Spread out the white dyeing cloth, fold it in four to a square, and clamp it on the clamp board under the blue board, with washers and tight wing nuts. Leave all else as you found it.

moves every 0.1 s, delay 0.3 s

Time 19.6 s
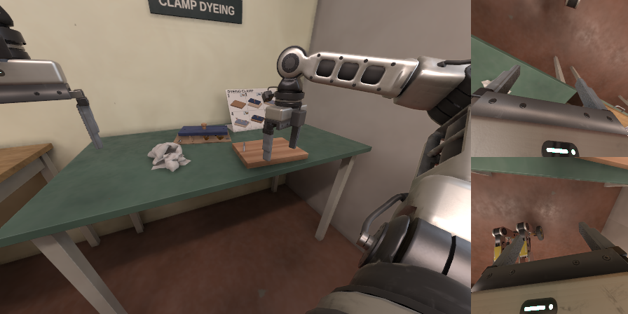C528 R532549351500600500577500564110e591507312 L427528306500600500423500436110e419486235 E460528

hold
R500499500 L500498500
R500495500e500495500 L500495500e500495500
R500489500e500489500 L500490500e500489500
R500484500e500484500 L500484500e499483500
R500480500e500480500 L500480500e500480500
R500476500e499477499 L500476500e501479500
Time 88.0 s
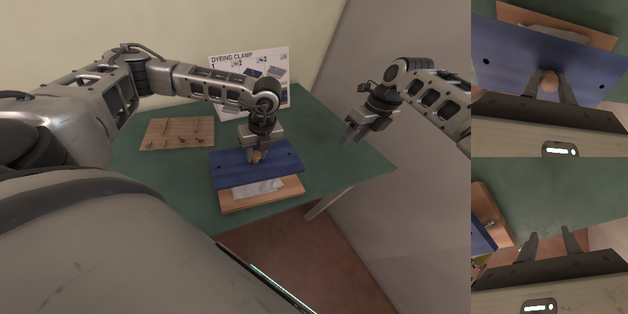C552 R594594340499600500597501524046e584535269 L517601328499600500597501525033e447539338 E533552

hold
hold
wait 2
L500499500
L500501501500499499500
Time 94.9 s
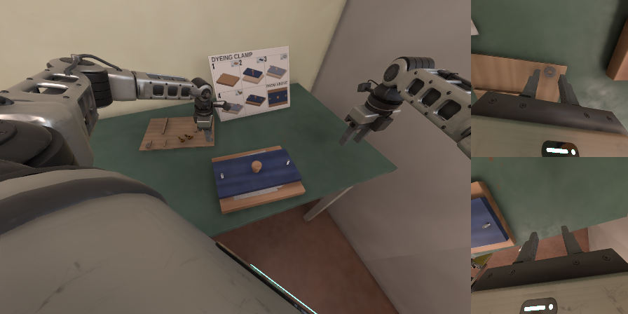C552 R594594340499600500597501524046e585535269 L472623375500600500499500400037e422540331 E533552

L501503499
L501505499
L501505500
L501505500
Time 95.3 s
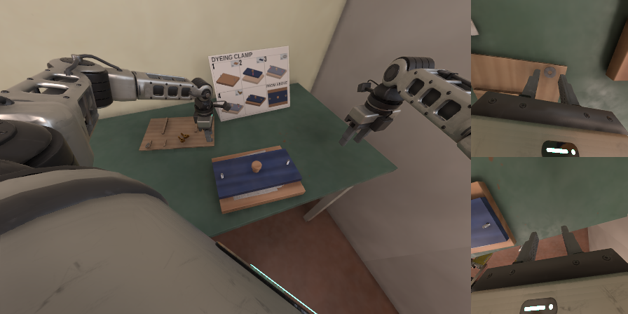C552 R594594340499600500597501524046e585535269 L472623375500600500499500400037e422540331 E533552

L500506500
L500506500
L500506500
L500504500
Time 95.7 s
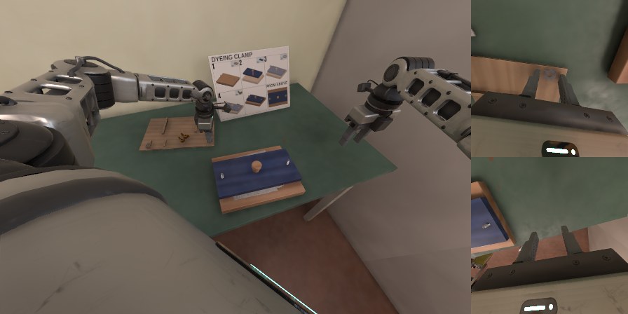C552 R594594340499600500597501524046e585535269 L472625375500600500499500400037e423541331 E533552

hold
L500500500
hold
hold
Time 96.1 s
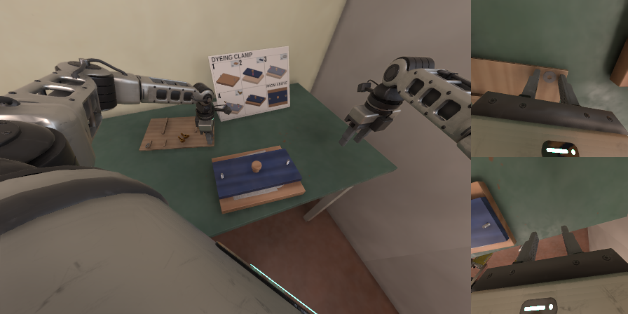C552 R594594340499600500597501524046e585535269 L472627375500600500499500400037e424542331 E533552

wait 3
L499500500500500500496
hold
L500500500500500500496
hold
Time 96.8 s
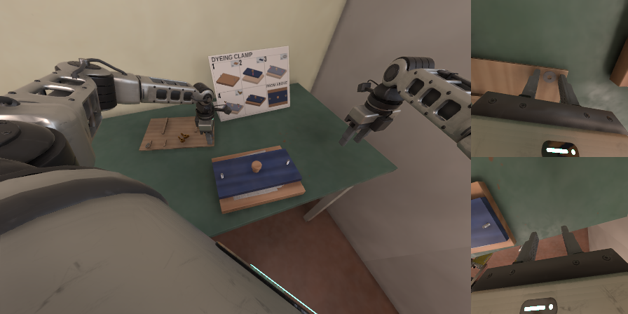C552 R594594340499600500597501524046e585535269 L472627375500600500499500400033e423542331 E533552

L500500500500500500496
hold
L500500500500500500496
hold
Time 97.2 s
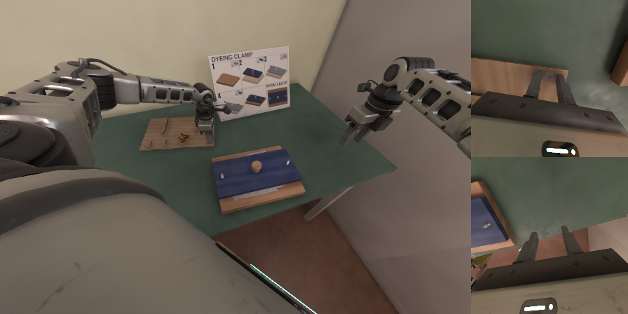C552 R594594340499600500597501524046e585535269 L472627375500600500499500400025e423542331 E533552

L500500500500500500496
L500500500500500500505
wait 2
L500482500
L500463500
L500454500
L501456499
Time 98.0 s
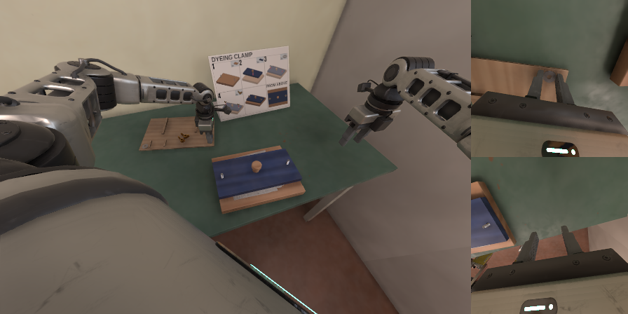C552 R594594340499600500597501524046e585535268 L472622375500600500500500400025e423541330 E533552

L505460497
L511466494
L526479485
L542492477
